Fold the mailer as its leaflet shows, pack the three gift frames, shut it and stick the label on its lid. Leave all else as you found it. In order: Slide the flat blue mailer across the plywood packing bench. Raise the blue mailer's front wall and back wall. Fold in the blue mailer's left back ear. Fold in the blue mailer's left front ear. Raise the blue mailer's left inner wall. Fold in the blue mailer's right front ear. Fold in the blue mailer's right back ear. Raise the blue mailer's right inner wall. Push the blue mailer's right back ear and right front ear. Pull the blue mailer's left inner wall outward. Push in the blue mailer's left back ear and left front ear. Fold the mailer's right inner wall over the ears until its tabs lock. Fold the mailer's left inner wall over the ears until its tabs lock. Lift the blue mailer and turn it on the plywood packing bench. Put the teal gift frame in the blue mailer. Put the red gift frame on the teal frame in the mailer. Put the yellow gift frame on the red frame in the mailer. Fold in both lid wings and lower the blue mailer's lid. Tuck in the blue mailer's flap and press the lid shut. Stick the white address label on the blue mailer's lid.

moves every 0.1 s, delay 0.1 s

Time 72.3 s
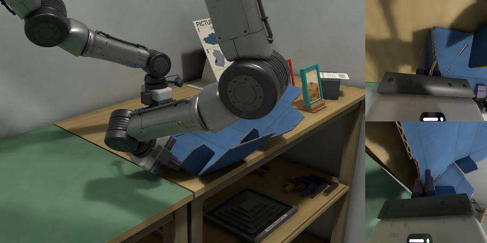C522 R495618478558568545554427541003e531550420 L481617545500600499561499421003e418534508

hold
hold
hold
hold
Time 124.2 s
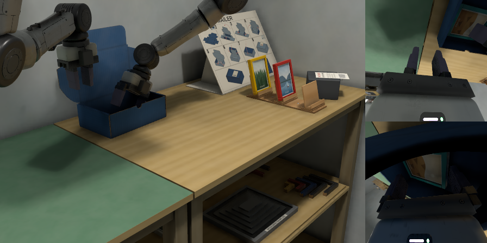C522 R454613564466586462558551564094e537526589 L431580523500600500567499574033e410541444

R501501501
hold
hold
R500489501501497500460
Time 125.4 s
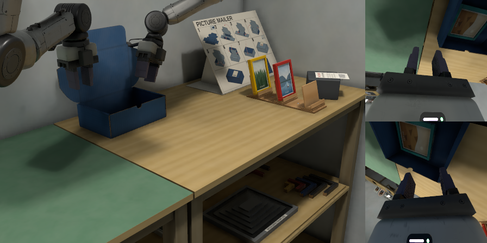C522 R472590577480589460532545584052e550509603 L431580523501600500567499574033e410541444

R551492520503484499500
R552493521503484499500
R552493521502484500500
R553494520502484500500e527472502
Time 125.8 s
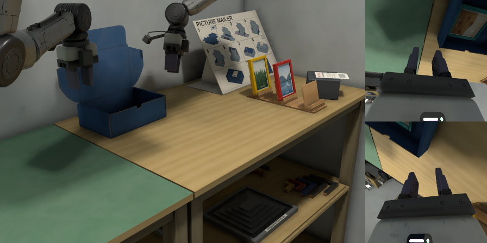C522 R494587585490591460511541591041e563498606 L431580523501600500567499574033e410541444

R553495518503484500500e526471501
R553495516503484500500
R554495515503484500500
R555496514503484500500
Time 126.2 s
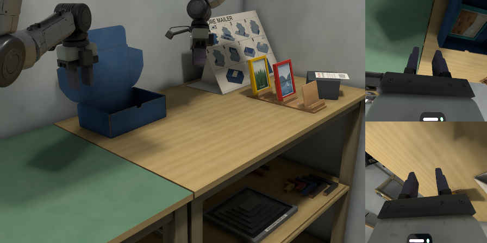C522 R520584593499593463487537592041e578483605 L431580523501600500567499574033e410541444

R555496514503484500500
R555496513503484500500
R555496513503484500500
R555496513503484500500
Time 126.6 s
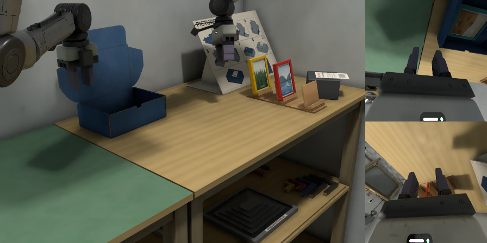C522 R540582598506594467468533589041e585475603 L431580523501600500567499574033e410541444

R554496514503484500500
R554496513503484500500
R555496514504484500500
R555496514504485500500
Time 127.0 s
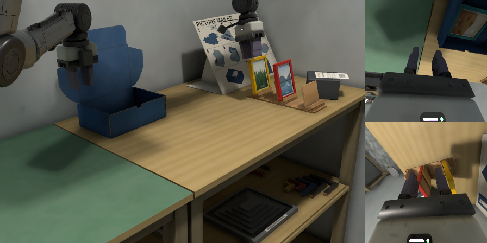C522 R563581603513596474448529580041e592466599 L431580523501600500567499574033e410541444

R553496513503485500500
R543497510502487499500
R531498507502491499500
R516499504501495500500
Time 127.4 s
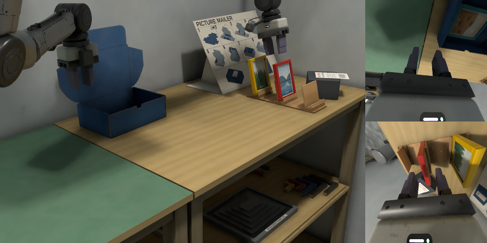C522 R585579608518597481432526569041e596458597 L431580523501600500567499574033e410541444

hold
hold
hold
R500500500
R500502500
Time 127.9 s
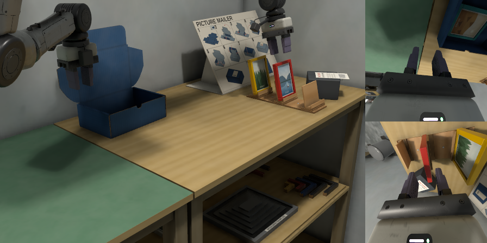C522 R586579608518597482431526568041e596457596 L431580523500600500567499574033e410541444

R502510499501501500500
R504519497501502501500
R504524496
R504524496500501500460
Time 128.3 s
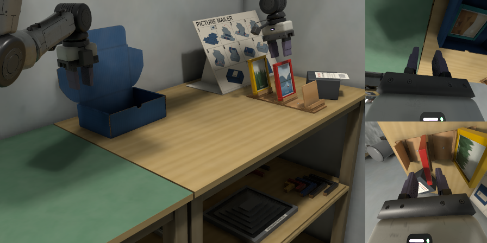C522 R587583608518597482432525569041e595461597 L431580523500600500567499574033e410541444

R503519497
R503512498
R502506499
hold
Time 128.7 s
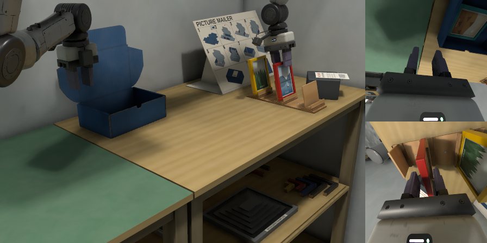C522 R589592606518597482432525569023e593468598 L431580523500600500567499574033e410541444

hold
hold
R498493501
R497485502
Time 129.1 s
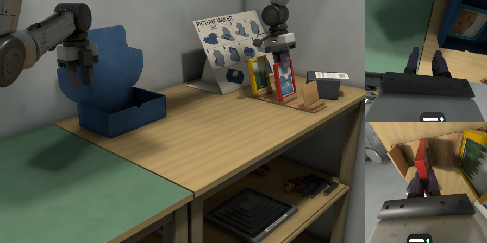C522 R589592606518597482432525569014e593468598 L431580523500600500567499574033e410541444

R496477505
R493471504499501500500
R484467495497507500500
R475468485495514500500
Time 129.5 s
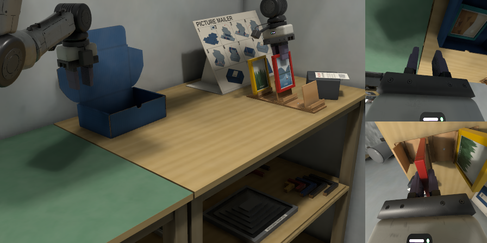C522 R586581608517597481434526570014e596458597 L431580523501600500567499574033e410541444

R466474481493518500500
R460481481493519500500
R455490483493519500500
R452496485493519500500
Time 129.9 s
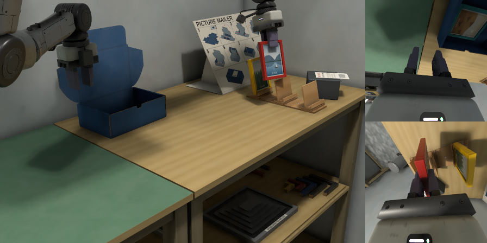C522 R574572601512595470451532581014e597454596 L431580523500600500567499574033e410541444

R449500487492518500500
R449501487493518500500
R449502486493518500500
R449501487493519500500
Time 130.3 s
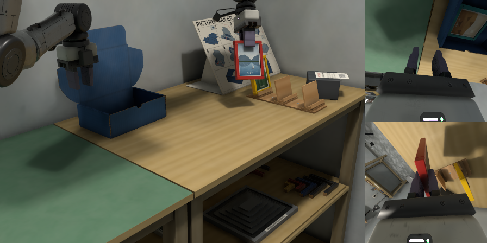C522 R550571594501591458477542588014e592463599 L431580523500600500567499574033e410541444

R449501488493519500500e485521509
R449501488493518500500
R448501488493518500500
R449502487493518500500
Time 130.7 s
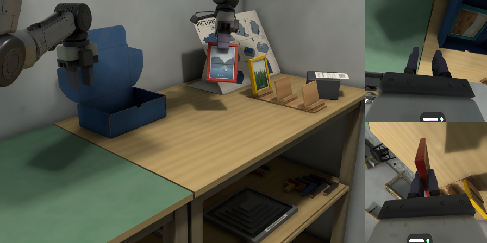C522 R531572590490586451498549587014e588470602 L431580523500600500567499574033e410541444

R449501488494519500500
R449501489494519500500
R448501491493518501500
R448503493493518501500
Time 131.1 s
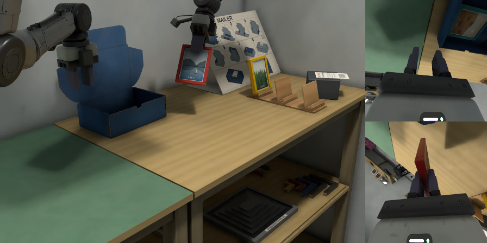C522 R509572585477582447521557579014e580480605 L431580523500600500567499574033e410541444

R448504496493518500500e474523506
R449505498493518500500e473521506
R450505496494516500500
R452507490495513500500
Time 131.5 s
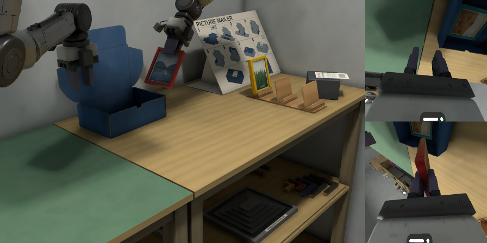C522 R487574584462576447540565565014e570490607 L431580523500600500567499574033e410541444

R454509481497509500500
R458510473498506500500
R468508473
R478506479
